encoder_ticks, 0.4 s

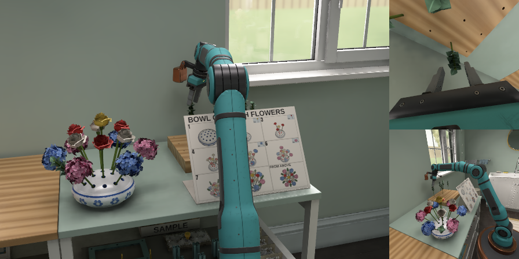R joints -5 23 69 14 78 -58, 931 133 973, 14 26 -96, -87 49 0, 48. Base. Camera -901 121 1423, 95 0 -30, 0 -100 -1
1988,2304,2832,2211,2934,1393,48,0,0,2048

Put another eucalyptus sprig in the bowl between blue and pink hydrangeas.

1983,2308,2855,2212,2906,1391,48,0,0,2048
